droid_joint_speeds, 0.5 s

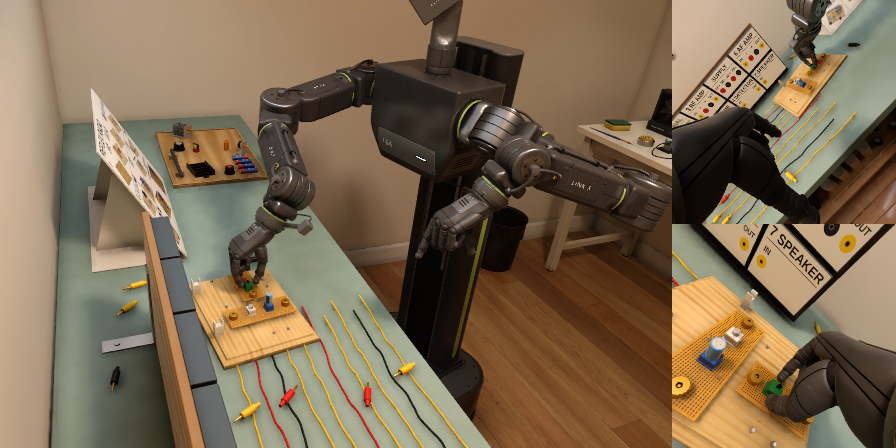R joints 86 -1 -100 66 53 -71 88, 612 85 43, 1 5 -100, 99 -17 0, 9, tips 13 24 104, 13 55 105, 6 36 58, -8 34 53, -18 33 48. L joints 126 104 -109 130 92 -71 3, 379 361 181, 0 0 -100, -91 42 0, 60, tips 13 11 103, 13 -88 104, 5 -36 62, -9 -33 56, -18 -33 51. Torso joints 643. Base. Camera 1073 869 679, -57 -66 -48, -78 62 8

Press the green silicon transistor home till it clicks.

[0.01, -0.03, 0.00, -0.03, 0.02, -0.03, -0.03, 0.89, 0.000, 0.000, 0.000, 0.000, 0.000, 0.000, -0.001, 0.000, 0.006, 0.001, -0.001, 0.002, 0.002, -0.001, 0.006, 0.00, 0.00, 0.00, 0.00, 0.00, 0.00, 0.00, 0.25, 0.000, 0.000, 0.000, 0.000, 0.000, 0.000, 0.000, 0.000, 0.000, 0.000, 0.000, 0.000, 0.000, 0.000, 0.000, 0.000, 0.000, 0.000, 0.000]
